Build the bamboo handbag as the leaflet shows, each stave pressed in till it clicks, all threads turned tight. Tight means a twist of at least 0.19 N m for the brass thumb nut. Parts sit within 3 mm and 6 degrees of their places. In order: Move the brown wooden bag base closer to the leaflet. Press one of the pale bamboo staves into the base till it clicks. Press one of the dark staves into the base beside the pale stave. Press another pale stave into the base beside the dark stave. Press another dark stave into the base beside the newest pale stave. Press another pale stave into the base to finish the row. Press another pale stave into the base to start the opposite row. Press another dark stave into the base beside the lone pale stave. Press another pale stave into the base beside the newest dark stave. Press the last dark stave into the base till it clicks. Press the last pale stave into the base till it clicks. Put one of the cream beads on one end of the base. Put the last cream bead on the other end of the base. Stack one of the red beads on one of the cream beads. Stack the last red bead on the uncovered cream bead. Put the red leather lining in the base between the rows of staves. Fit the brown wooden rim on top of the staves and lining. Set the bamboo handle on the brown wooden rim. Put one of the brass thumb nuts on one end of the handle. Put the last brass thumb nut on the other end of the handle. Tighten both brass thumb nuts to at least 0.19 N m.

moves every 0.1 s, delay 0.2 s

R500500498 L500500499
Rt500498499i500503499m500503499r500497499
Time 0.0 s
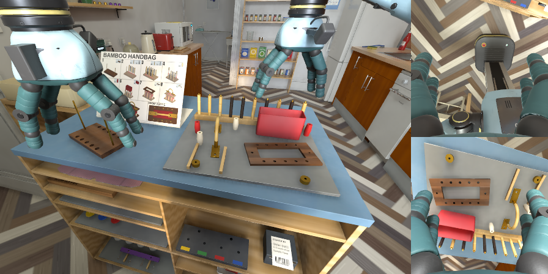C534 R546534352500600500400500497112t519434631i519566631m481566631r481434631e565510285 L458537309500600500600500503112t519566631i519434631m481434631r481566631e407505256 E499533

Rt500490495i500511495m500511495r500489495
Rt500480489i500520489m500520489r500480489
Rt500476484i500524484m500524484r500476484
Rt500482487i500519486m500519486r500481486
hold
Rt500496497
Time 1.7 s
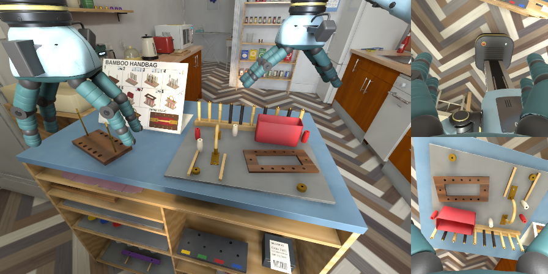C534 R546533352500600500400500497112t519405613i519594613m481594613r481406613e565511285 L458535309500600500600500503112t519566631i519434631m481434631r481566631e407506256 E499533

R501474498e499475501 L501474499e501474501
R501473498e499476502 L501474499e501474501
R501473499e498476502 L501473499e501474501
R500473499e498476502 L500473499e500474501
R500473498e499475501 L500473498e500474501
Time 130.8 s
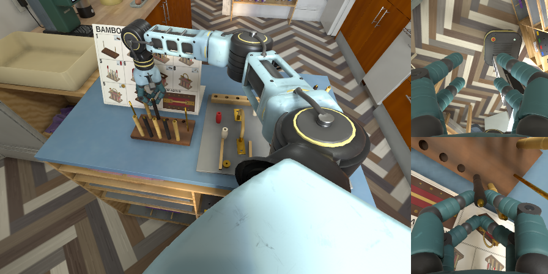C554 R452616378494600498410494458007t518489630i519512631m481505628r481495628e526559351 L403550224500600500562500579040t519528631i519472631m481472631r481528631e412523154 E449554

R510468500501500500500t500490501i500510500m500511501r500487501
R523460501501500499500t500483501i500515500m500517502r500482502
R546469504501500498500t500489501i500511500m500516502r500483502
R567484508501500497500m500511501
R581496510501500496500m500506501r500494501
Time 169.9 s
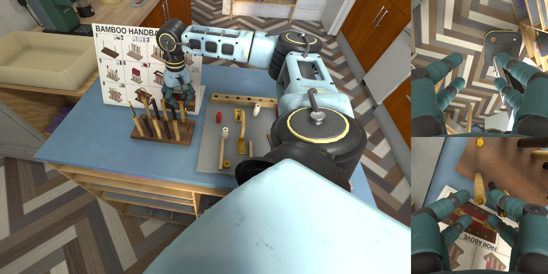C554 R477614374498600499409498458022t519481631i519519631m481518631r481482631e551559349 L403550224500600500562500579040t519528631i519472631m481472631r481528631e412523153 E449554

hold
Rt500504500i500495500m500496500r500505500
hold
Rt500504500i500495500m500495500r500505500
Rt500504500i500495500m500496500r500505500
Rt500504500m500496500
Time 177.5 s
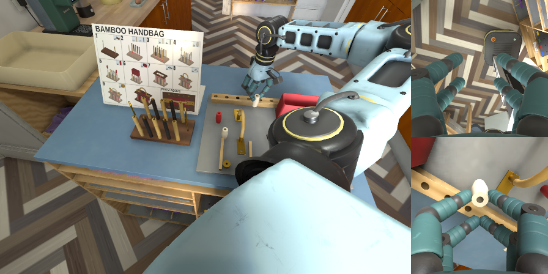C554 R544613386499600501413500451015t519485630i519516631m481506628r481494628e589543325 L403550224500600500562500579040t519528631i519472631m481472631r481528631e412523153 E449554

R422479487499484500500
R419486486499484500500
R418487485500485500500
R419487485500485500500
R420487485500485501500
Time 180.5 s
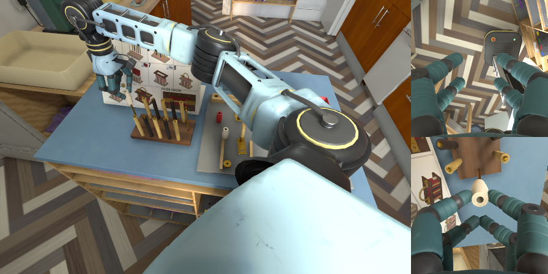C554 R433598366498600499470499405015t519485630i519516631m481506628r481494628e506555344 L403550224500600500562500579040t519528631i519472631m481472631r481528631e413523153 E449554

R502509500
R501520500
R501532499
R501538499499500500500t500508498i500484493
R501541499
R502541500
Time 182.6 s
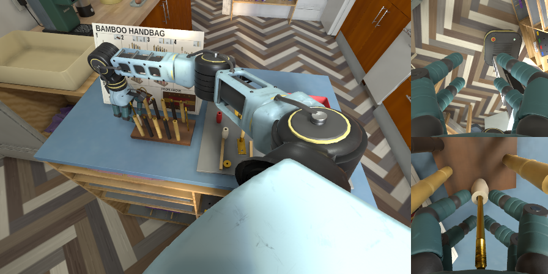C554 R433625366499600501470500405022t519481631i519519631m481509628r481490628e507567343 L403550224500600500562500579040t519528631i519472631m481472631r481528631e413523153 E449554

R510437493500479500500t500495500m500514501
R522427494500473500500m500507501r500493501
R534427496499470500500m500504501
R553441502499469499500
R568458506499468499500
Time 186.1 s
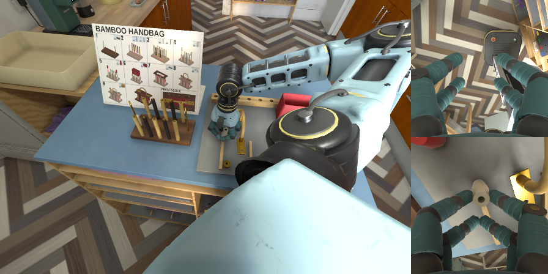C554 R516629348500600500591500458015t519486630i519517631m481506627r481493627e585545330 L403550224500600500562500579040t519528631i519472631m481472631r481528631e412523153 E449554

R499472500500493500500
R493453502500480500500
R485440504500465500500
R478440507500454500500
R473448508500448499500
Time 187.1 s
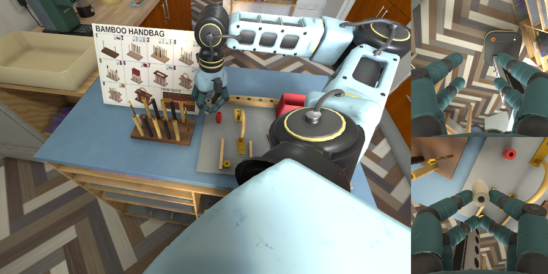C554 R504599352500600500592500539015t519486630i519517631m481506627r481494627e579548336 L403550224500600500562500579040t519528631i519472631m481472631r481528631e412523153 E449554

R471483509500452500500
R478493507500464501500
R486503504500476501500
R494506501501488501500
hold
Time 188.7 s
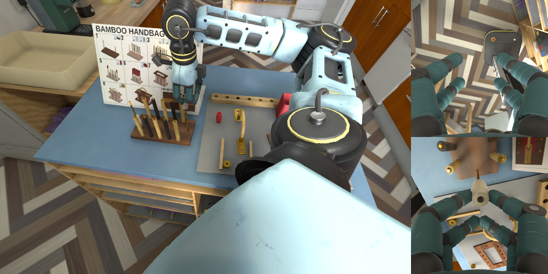C554 R489596356502600504530495595015t519485631i519517631m481506627r481494627e563554346 L403550224500600500562500579040t519528631i519472631m481472631r481528631e412523153 E449554

hold
hold
R501510499
R501520499
R501532499
R501537499
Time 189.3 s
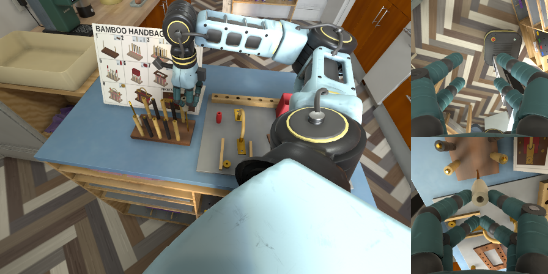C554 R489599356502600504530495595015t519485631i519516631m481506627r481494627e563554346 L403550224500600500562500579040t519528631i519472631m481472631r481528631e412523153 E449554

R500541499
R500541499501500500500
R501539499
R501536499
R501527499
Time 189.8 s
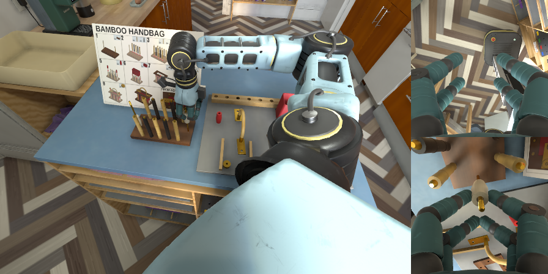C554 R488615356502600504530495595015t519485631i519516631m481506627r481494627e563557345 L403550224500600500562500579040t519528631i519472631m481472631r481528631e412523153 E449554

R501518499
R501509499
hold
hold
hold
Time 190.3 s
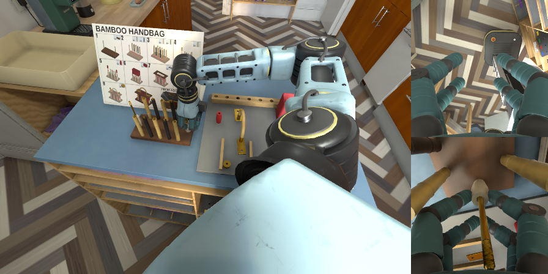C554 R489627356502600505530495595015t519485631i519516631m481506627r481494627e563559345 L403550224500600500562500579040t519528631i519472631m481472631r481528631e412523153 E449554

R500498499t500507498i500489496m500497499r500503499
R500497499t500502500i500496499m500499500r500501500
Rt500499500i500501500m500501500r500499500
R501496499t500497500i500503500m500503500r500497500
R501489499t500495499i500505500m500505500r500495500
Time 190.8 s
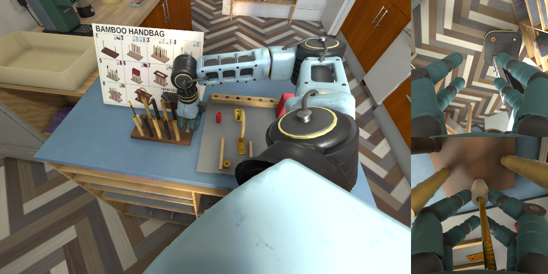C554 R489626356502600505530495595017t519484632i519517631m481507628r481493628e563559345 L403550224500600500562500579040t519528631i519472631m481472631r481528631e412523153 E449554

R504480500t500484499i500517499m500519502r500480502
R519471505499501500500t500486500i500513500m500520503r500479503
R538467510498503500500t500491500m500517502r500483502
R557472516497505501500m500510501r500490501
R570480519497506501500i500501500m500505501
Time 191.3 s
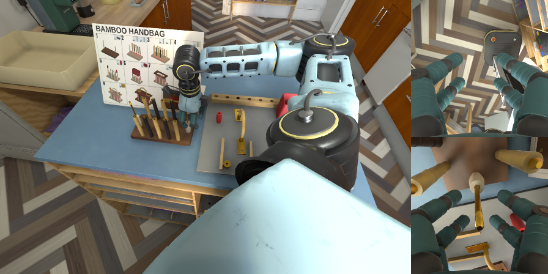C554 R492619357502600505531495595045t519469631i519531631m481524630r481475630e565557345 L403550224500600500562500579040t519528631i519472631m481472631r481528631e413523153 E449554

R577486521497506501500m500503501e547472459
R578487522497506501500
R578488522498506500500
R578488522499506500500
R578488522500506499500
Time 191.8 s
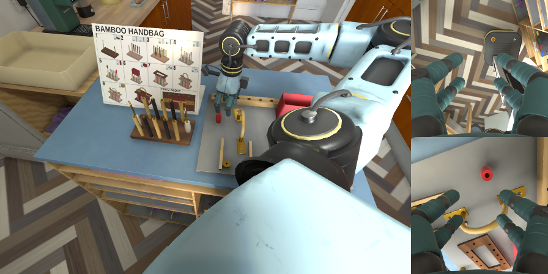C554 R522611367500600500539500592048t519468631i519532631m481532631r481469631e585544330 L403550224500600500562500579040t519528631i519472631m481472631r481528631e412523153 E449554

R578488521500506499500e516490470
R578488521500506499500e513494474
R578488521500506499500e509497481
R578488521500506499500e506498486
R578488521500506499500e503500493
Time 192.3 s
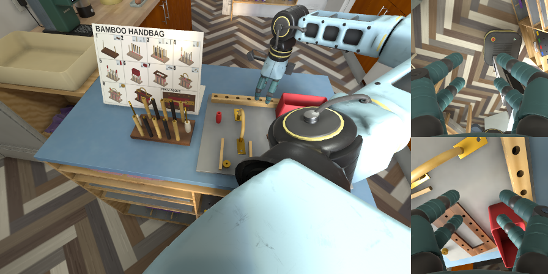C554 R556606377499600499547501588048t519468631i519532631m481532631r481469631e595538314 L402550224500600500562500579040t519528631i519472631m481472631r481528631e412523153 E449554

R578488522501506499500e501503500
R577488521501506499500
R574490520501506498500
R566492518500505498500
R548500513
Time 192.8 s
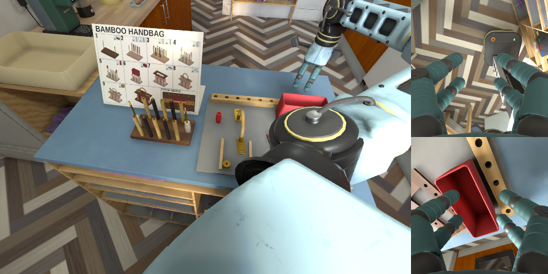C554 R589601387499600499555501584048t519468631i519532631m481532631r481469631e597538311 L402550224500600500562500579040t519528631i519472631m481472631r481528631e412523153 E449554

R528508508500502498500
R511509503
R503505501
R500501499501500499500
hold
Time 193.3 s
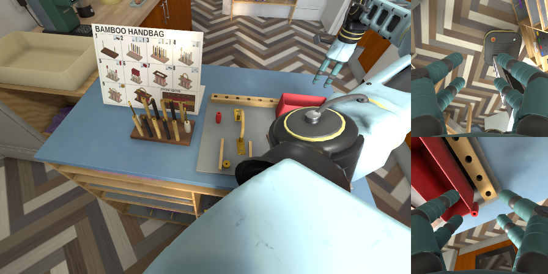C555 R606602392500600499558501581048t519468631i519532631m481532631r481469631e594541317 L402550224500600500562500579040t519528631i519472631m481472631r481528631e412523153 E449554

hold
R499499499 B501500499
B505503489
B514507471
B522511455
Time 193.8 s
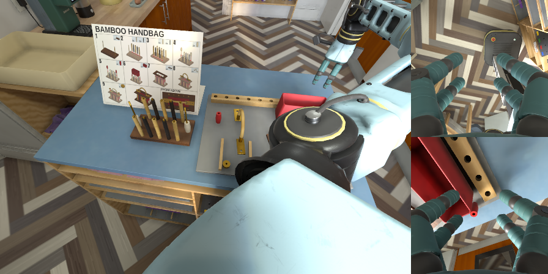C554 R606602392501600500558500581048t519468631i519532631m481532631r481469631e594541317 L402550224500600500562500579040t519528631i519472631m481472631r481528631e412523153 E449554

B525513449
B522512455
B515508469
hold
hold
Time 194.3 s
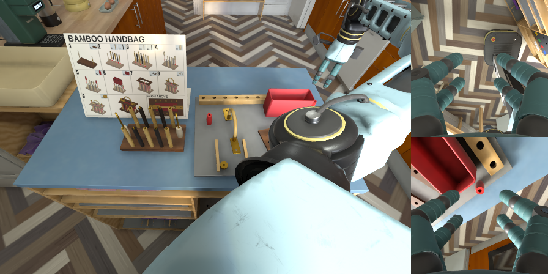C554 R606602392501600500558500581048t519468631i519532631m481532631r481469631e596540318 L403550224500600500562500579040t519528631i519472631m481472631r481528631e415523152 E449554

hold
hold
hold
hold
hold
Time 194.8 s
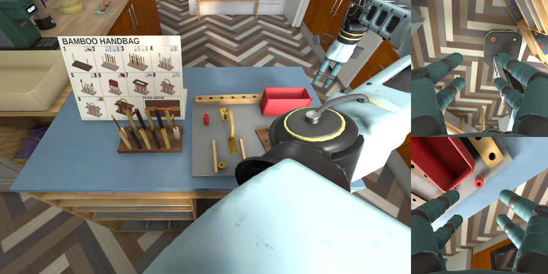C554 R605603393500600500558500581048t519468631i519532631m481532631r481469631e593541317 L402550224500600500562500579040t519528631i519472631m481472631r481528631e411523153 E449554

hold
hold
R491495496
R476491493500499500500
R453493487500498500500
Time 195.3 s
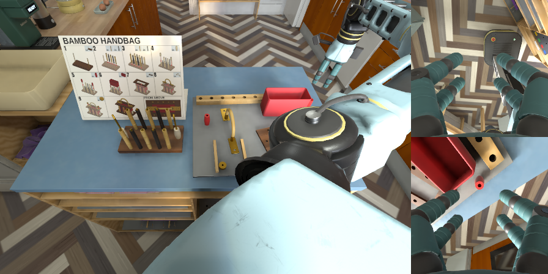C554 R605602392501600499558500581048t519468631i519532631m481532631r481469631e594541317 L402550224500600500562500579040t519528631i519472631m481472631r481528631e411523153 E449554

R434497482500497500500
R421502479500496501500
R417503478500496501500e502497494
R416504477500496501500e499500502
R416504477500496501500e496503510
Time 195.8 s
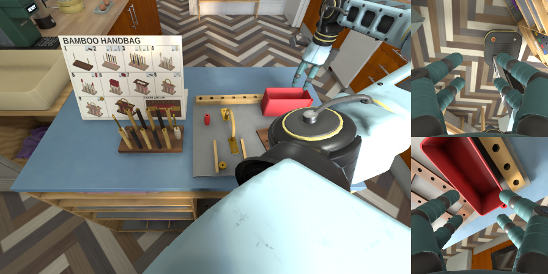C554 R582601386501600500555499583048t519468631i519532631m481532631r481469631e596537312 L402550224500600500562500579040t519528631i519472631m481472631r481528631e412523153 E449554

R416504478499496501500e492504518
R415504478499496502500e488507525
R415504478500496502500e484512531
R415505477500496502500
R417509478500496501500
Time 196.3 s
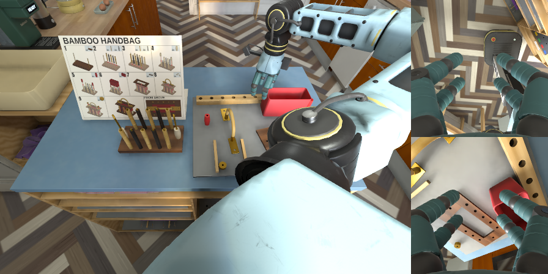C554 R549603377502600500551499586048t519468631i519532631m481532631r481469631e594537317 L403550224500600500562500579040t519528631i519472631m481472631r481528631e412523153 E449554

R420516478500496501500
R433531482500496501500
R450544486500496502500
R471545491
R487536495500498502500
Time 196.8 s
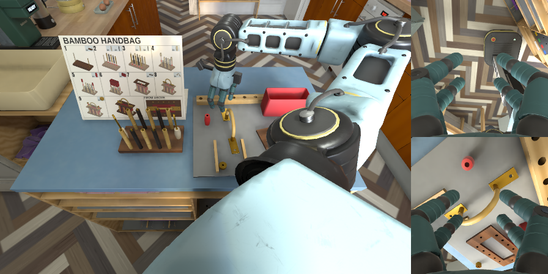C554 R512611367501600500545499589048t519468631i519532631m481532631r481469631e582546334 L403550224500600500562500579040t519528631i519472631m481472631r481528631e412523153 E449554

R497520497
R500509498
hold
R500500499
hold
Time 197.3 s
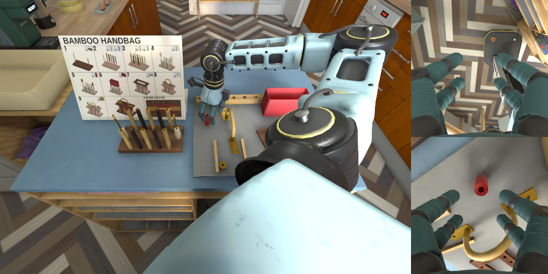C554 R507623366500600500543500590048t519468631i519532631m481532631r481469631e576550338 L403550224500600500562500579040t519528631i519472631m481472631r481528631e412523153 E449554

R501501500t500506500i500494500m500494500r500505500
R500510501t500512500i500488500m500488500r500511500
R500519502500500499500t500512500i500488500m500488500r500511500
R500518501t500512500i500488500m500488500r500511500
Rt500505500i500495500m500494500r500510500
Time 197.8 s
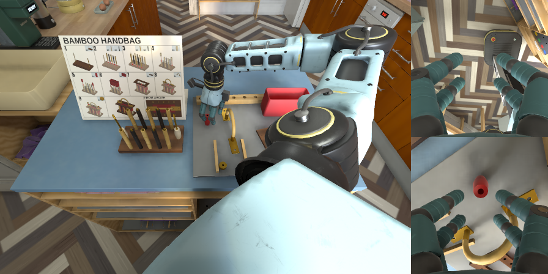C554 R506625366500600500543500590033t519476631i519525631m481525631r481475631e576550338 L403550224500600500562500579040t519528631i519472631m481472631r481528631e412523153 E449554

Rt500505500i500495500m500494500r500504500
Rt499500500i500501500r500504500
R500500499t500504499i500494498m500495498r500503499
Rt500507497i500488496m500491496r500508497
Rt500510496i500484494m500487494r500512495
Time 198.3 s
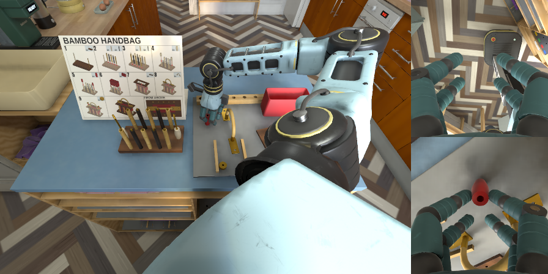C554 R507628366501600500543500590019t518484631i519519631m481515631r481485631e575552339 L403550224500600500562500579040t519528631i519472631m481472631r481528631e412523153 E449554

Rm500490496
Ri500484494m500493497
R501497499t500508497i500487495m500498499r500502499
R500486499t500506498i500489496m500500501r500501500
R499471498500499500500t500505499i500491498m500502501r500498501
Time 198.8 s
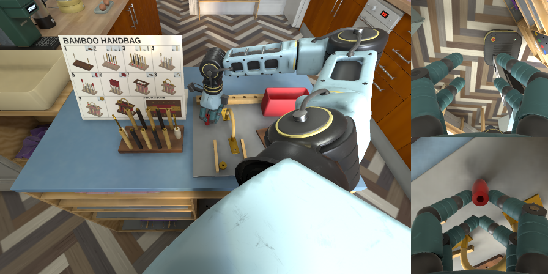C554 R506629366500600500543500590015t518485630i519517631m481506627r481493628e575552339 L403550224500600500562500579040t519528631i519472631m481472631r481528631e412523153 E449554

R492450494500497500500t500504499i500493498m500503501r500497501
R483435488500495500500t500505499i500492498m500501501r500498501
R468430479500492500500t500506498i500490497m500499500r500501500
R456434471500490500500t500507498i500489496m500497499r500503499
R447445466500488500500t500508497i500487495m500496498r500504498
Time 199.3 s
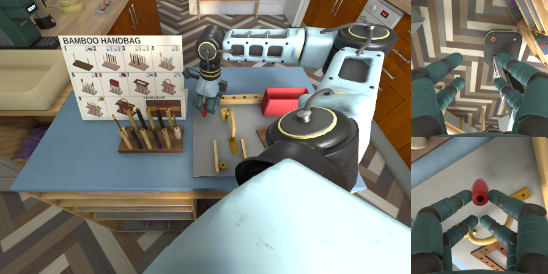C554 R502611364500600500539500592016t518485631i519517631m481508629r481490629e575550339 L403550224500600500562500579040t519528631i519472631m481472631r481528631e412523153 E449554

R446457465500488500500t500509497i500486495m500495498r500505498e445513526
R457477472499491500500t500510496i500484494m500495497r500505497
R472493481499494500500r500505498
R487502490
Ri499484494
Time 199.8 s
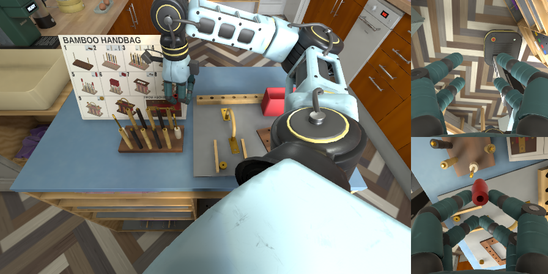C554 R483591351500600501524500597015t518485631i519517631m481506628r481493628e558555348 L403550224500600500562500579040t519528631i519472631m481472631r481528631e413523153 E449554

hold
R501500499
hold
hold
R500502498501500500500
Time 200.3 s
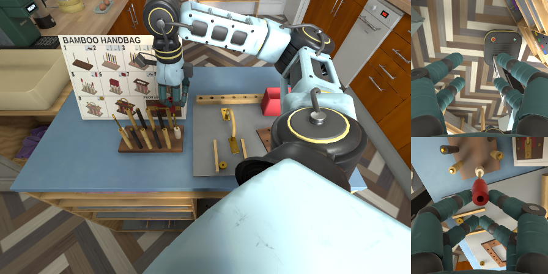C554 R480592349500600500523500597015t518485631i519517631m481506627r481493628e554556349 L403550224500600500562500579040t519528631i519472631m481472631r481528631e412523153 E449554

R501505498
R501508498501500499500
R501509499
R500510499
R500509499
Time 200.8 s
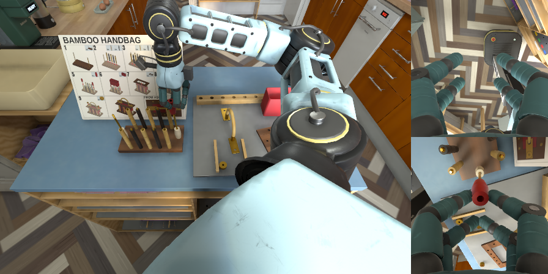C554 R480594349501600501523499597015t518485631i519517631m481506627r481493628e555556349 L403550224500600500562500579040t519528631i519472631m481472631r481528631e412523153 E449554

R501506499
hold
hold
hold
R500507499
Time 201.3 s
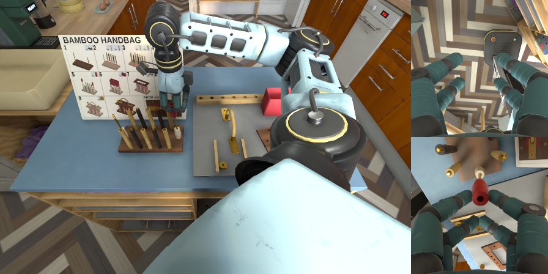C554 R480597349501600501523499597015t518485631i519517631m481506627r481493628e555557348 L403550224500600500562500579040t519528631i519472631m481472631r481528631e412523153 E449554

R500516499
R501526499t500509497i499484494
R501530499i499484494
R501530499i499484494
R501527499i499484494
R501520499i499484494
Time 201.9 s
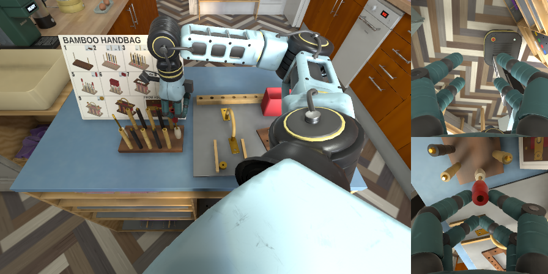C554 R480605349501600501523499597015t518485631i519517631m481506627r481493628e556558348 L403550224500600500562500579040t519528631i519472631m481472631r481528631e412523153 E449554

R501513499i499484494
R500506499i498484494
Ri498484494
Ri498484494
Ri498484494
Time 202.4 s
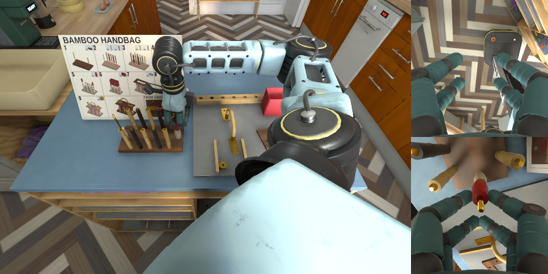C554 R480613349501600501523499597015t518485631i519517631m481506627r481493628e556560348 L403550224500600500562500579040t519528631i519472631m481472631r481528631e412523153 E449554

Ri498484494
Rt500507498i499488496m500497499r500503499
R501499499t500502500i500496499m500499500r500501500
R501498499t500499500i500501500m500501500r500499500
R501497499499500501500t500497500i500503500m500503500r500497500
R501496499t500495500i500505500m500505500r500495500
R503491500500502500500t500483499i500517499m500520502r500481502
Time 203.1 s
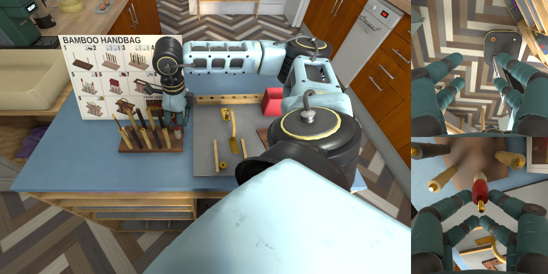C554 R480613349501600501523499597018t518484631i519518631m481507628r481492628e556560348 L403550224500600500562500579040t519528631i519472631m481472631r481528631e412523153 E449554

R507486500500506500500t500486500i500512500m500521503r500480503
R521487503500519500500m500518502r500483502
R536492507500533500500m500510501
R547497510500545500500
R551498512500550500500r500497501
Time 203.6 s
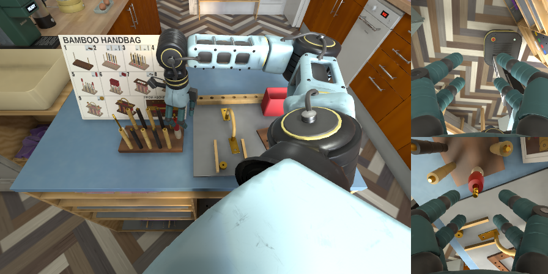C554 R484609350500600500535500594047t518468631i519531631m481528630r481472631e559558347 L403550224500600500562500579040t519528631i519472631m481472631r481528631e413523153 E449554

R550499513500551500500
R548499514499551499500
R547499515499552499500
R547499515500552499500
R547499515500552499500
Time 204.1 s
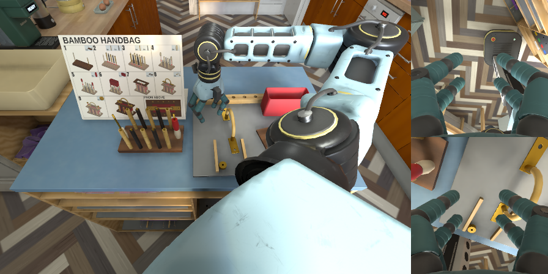C554 R505609356500600500590500544047t518468631i519532631m481531631r481468632e577548337 L403550224500600500562500579040t519528631i519472631m481472631r481528631e412523153 E449554

R547499514500551500500e523485472
R547499514500551500500
R547499515500551500500
R548499515500552499500
R548499515500552499500
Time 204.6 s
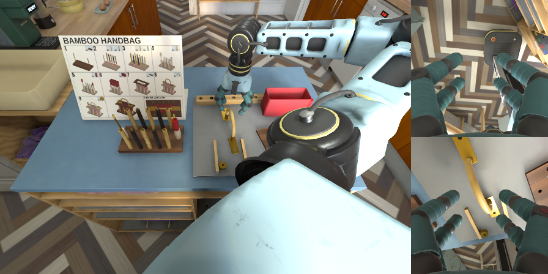C554 R523609363499600500597501474047t518468631i519532631m481531631r481468632e589540325 L403550224500600500562500579040t519528631i519472631m481472631r481528631e412523153 E449554

R548499514500552499500
R549500514500551499500e508493482
R549500514500551499500
R549500514500551499500
R549499514500552499500
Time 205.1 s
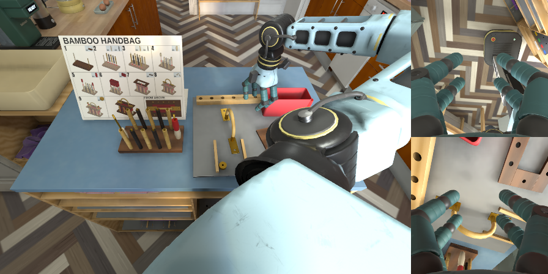C554 R546609371499600499542499409047t518468631i519532631m481531631r481468632e594535315 L403550224500600500562500579040t519528631i519472631m481472631r481528631e412523153 E449554

R550499514500552499500
R550499514501552499500e502497493
R550500513501551499500e502499495
R550500513500551499500e501500498
R551500513500551499500e499500502
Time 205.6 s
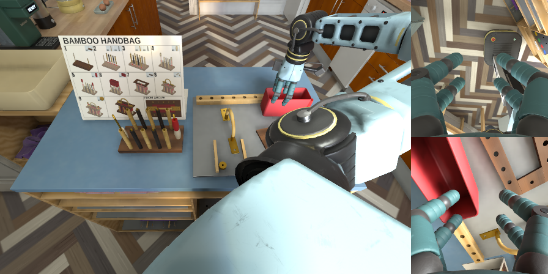C554 R568609378499600499465499406047t518468631i519532631m481531631r481468632e596532310 L403550224500600500562500579040t519528631i519472631m481472631r481528631e412523153 E449554

R551500514500552499500
R551500514500552499500
R551500513500552499500
R552501513500551499500
R552500513501551499500e496510515
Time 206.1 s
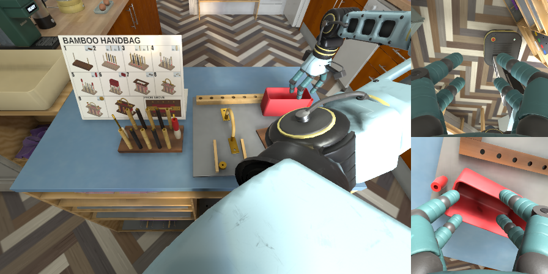C554 R588609384499600499412499452047t518468631i519532631m481531631r481468632e595532311 L402550224500600500562500579040t519528631i519472631m481472631r481528631e412523153 E449554

R551501513501551499500
R543506513501552499500
R532513513500551499500
R513524512500549499500
R497532510500545499500
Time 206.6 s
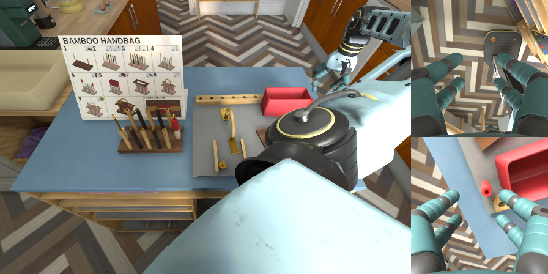C554 R611611391499600499407499537047t518468631i519532631m481531631r481468632e592537319 L402550224500600500562500579040t519528631i519472631m481472631r481528631e412523153 E449554

R490530507500535499500
R490521504500524499500
R494510501501513499500
hold
hold
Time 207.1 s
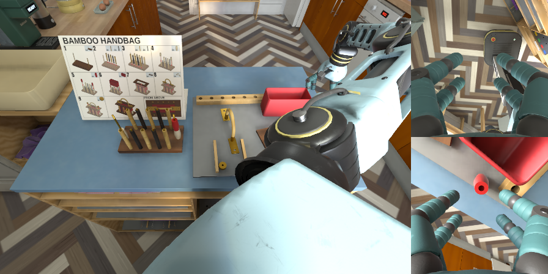C555 R611622395499600499441500581047t518468631i519532631m481531631r481468632e588542326 L402550224500600500562500579040t519528631i519472631m481472631r481528631e412523153 E449554

R500500499
hold
hold
hold
hold
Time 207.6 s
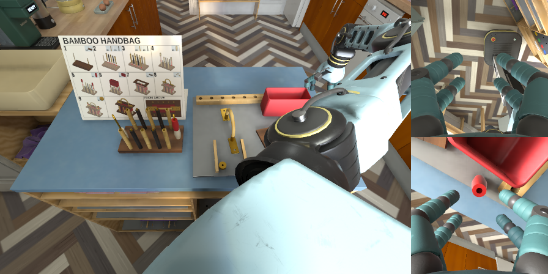C554 R610623395500600500443500582047t518468631i519532631m481531631r481468632e588542326 L402550224500600500562500579040t519528631i519472631m481472631r481528631e412523153 E449554

R499498498
hold
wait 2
R500510498t500506500i500494500m500495501r500507500
R500519498t500512500i500488500m500489501r500513500
R500518498t500512500i500488500m500488501r500513500
